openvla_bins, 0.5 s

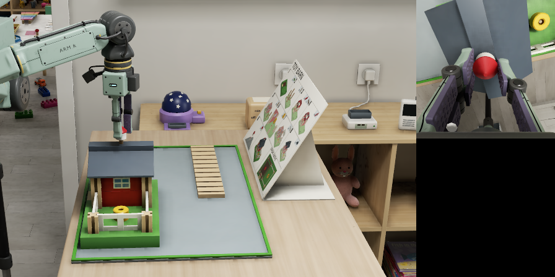R -211 -25 1669, -1 93 37, -18 36 -92, 27. Base. Camera 815, 2 -93 -37

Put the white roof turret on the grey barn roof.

128 138 132 128 128 128 1 128 128 128
